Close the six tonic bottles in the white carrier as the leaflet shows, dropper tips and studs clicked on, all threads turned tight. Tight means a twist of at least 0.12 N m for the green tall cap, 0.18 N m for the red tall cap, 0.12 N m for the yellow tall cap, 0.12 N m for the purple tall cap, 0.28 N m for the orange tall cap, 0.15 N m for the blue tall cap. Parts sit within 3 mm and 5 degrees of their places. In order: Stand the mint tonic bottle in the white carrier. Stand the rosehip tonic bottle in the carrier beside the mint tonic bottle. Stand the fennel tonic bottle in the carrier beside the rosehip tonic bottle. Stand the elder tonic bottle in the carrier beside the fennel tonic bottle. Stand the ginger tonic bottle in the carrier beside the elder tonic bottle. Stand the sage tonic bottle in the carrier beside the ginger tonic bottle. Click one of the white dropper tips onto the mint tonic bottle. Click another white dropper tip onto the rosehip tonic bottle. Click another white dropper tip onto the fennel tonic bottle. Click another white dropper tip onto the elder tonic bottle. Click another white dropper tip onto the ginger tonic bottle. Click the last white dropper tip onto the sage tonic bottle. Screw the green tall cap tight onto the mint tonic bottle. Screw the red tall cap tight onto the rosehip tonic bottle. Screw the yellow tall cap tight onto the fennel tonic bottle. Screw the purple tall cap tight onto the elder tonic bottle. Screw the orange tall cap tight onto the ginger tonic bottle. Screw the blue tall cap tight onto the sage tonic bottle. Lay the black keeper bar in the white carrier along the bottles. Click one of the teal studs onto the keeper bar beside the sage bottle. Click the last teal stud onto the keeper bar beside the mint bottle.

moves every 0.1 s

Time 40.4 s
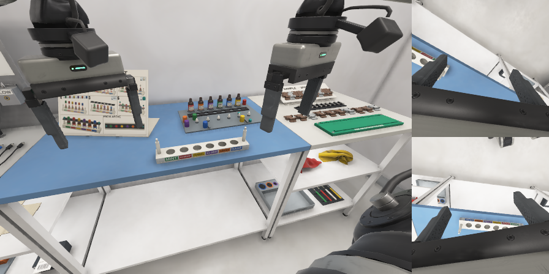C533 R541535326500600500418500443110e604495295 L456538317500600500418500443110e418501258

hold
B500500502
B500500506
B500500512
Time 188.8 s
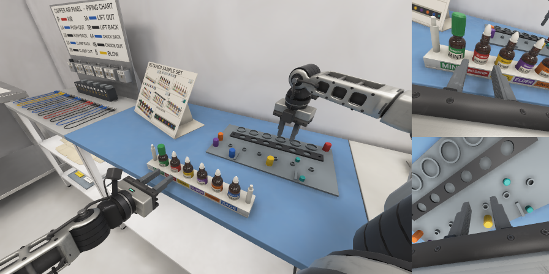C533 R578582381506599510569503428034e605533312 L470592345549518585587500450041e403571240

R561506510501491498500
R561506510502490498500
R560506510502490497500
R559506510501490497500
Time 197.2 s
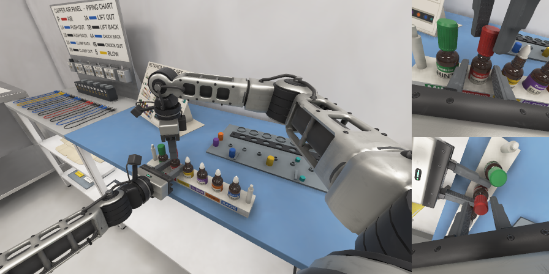C533 R477580356500600500472500596034e547531340 L478592357549518585587500450041e412570250

R501500500500448500500
R500500500500448500500
R500500500500448500500
R500500500500448500500
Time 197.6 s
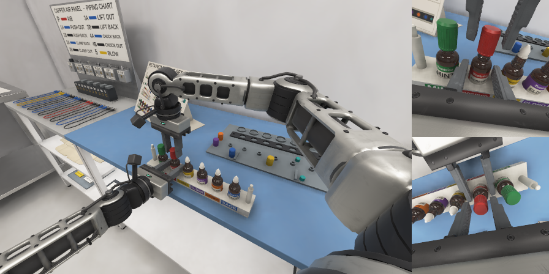C533 R477580356500600500413500549034e547530340 L478592357549518585587500450041e412570250

R500500500500449500500
R500501500500449500500
R500501500500448500500
R500500500500448500500
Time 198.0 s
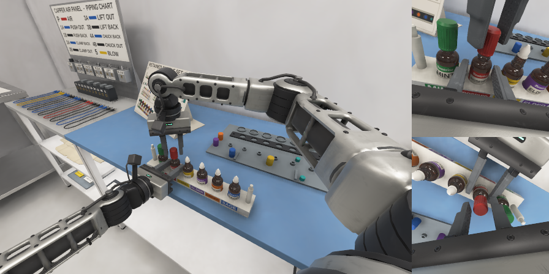C533 R477580356500600500404500474034e547531340 L478592357549518585587500450041e412570250

R500499500500448500500
R500500500500452500500
R500500500500470500500
R500500500500489500500
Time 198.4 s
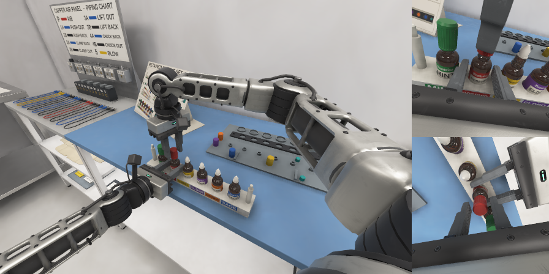C533 R477580355500600500432500426034e547531340 L478592357549518585587500450041e412570250

hold
hold
R500500500501500500466 L500500500500500500460
hold
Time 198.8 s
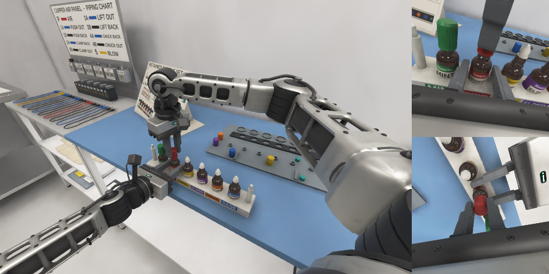C533 R477580355500600500433500426023e547531340 L477592357549518585587500450032e412570250

hold
R500500501
R500500501500504500500
R500501501500523500500
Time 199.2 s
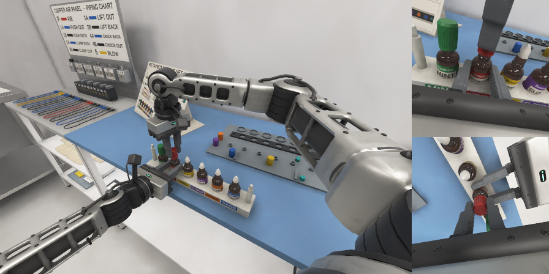C533 R477580356500600500428500431022e547531340 L477592357549518585587500450032e412570250

R500502500500544500500e500498500
R500503500500553500500
R500503500500554500500
R500503500500555500500
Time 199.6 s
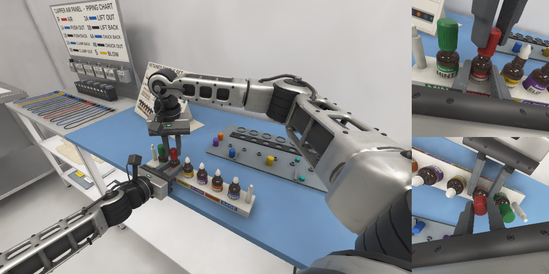C533 R476581356500600500400500501022e547531340 L477593357549518585587500450032e412570251

R500503500500555500500
R500503500499555500500
R500503500499555500500
R500503500499555500500e499498500
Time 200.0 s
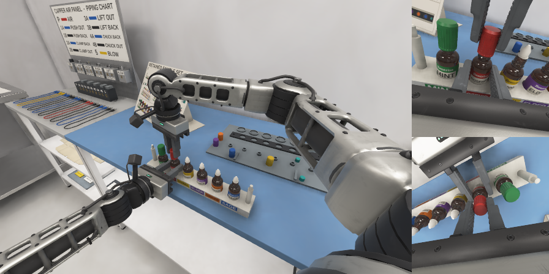C533 R476581356500600501433500575022e547532340 L477593357549518585587500450032e412569251

R500503500499555500500
R500503500499555500500
R500503500499555500500
R500503500499555500500
